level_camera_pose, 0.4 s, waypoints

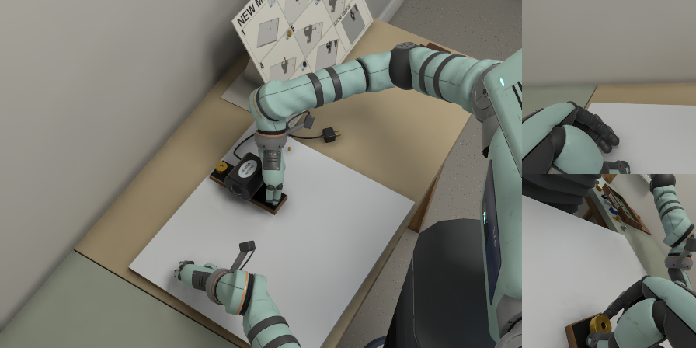R 28 1287 862, -1 100 -1, -5 -1 -100, 10, tips 14 24 105, 13 56 106, 6 37 63. L -122 1304 702, 0 78 63, 100 2 -3, 20, tips 12 -23 104, 17 -55 105, 3 -56 105. Base. Camera 1336, 0 82 58, 100 0 0
R507822465499600499495499400010t500500500i500500500m500500500 L469826425500578563600502497020t500500500i500500500m500500500 B500500500

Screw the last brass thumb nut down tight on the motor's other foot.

R507822466499600499495499400016t493497500i506504500 L469829425501578562600500497029i500499500m496481505
